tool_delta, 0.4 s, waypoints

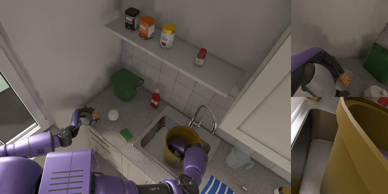R 338 1519 594, -11 98 -17, -42 11 90, 25, tips 26 45 218, 35 117 219, 4 76 129, -17 70 116, -37 68 104. L -308 1336 841, 68 55 49, 58 0 -81, 66, tips 26 -36 218, 41 -128 220, 11 -128 219, -17 -70 115, -38 -68 104. Camera 2292, 6 78 62, 100 -8 0

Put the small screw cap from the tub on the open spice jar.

R500500504498500500502t500500500i492502500m499501501r500500500l501500500 L500499501500500500472t500484500i500516500m500514500r500500500l500500500
